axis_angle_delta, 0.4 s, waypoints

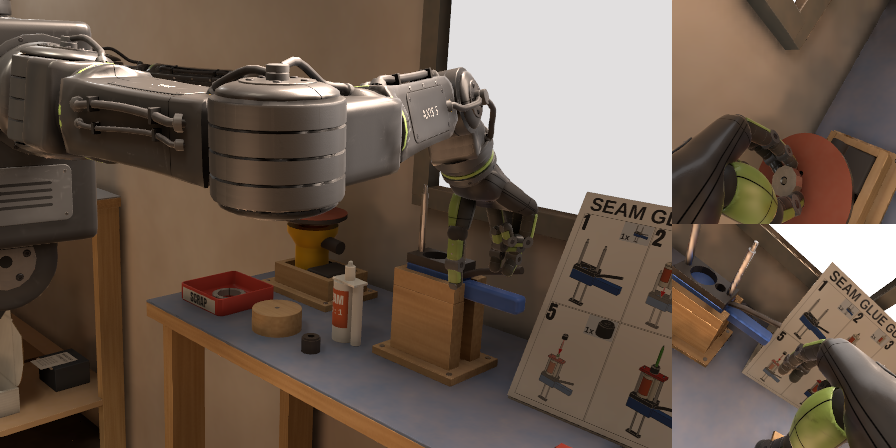R 458 -388 205, 1 0 -100, 99 12 1, 70, tips 15 4 125, 24 89 125, 6 90 126, -10 40 66, -22 39 60. L 597 151 167, 1 1 -100, -92 40 0, 22, tips 16 -27 124, 24 -63 126, 7 -66 125, -9 -41 58, -21 -41 53. Base. Camera -193 -981 465, 58 78 -24, 81 -59 4

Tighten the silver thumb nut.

right position: 0.0 0.0 0.0; gripper: 7.1; thumb: 0.0 0.0 0.0; index: 0.0 0.1 0.0; middle: 0.0 0.1 0.0; ring: 0.0 0.0 -0.1; little: 0.0 0.0 0.0
left position: 0.2 0.2 0.0; rotation: 0.01 0.00 -1.00 36.6; gripper: 0.7; thumb: -0.2 -1.4 -0.4; index: -0.1 0.7 -0.2; middle: 0.0 0.7 -0.2; ring: -0.1 -0.3 -0.2; little: 0.0 0.0 -0.1
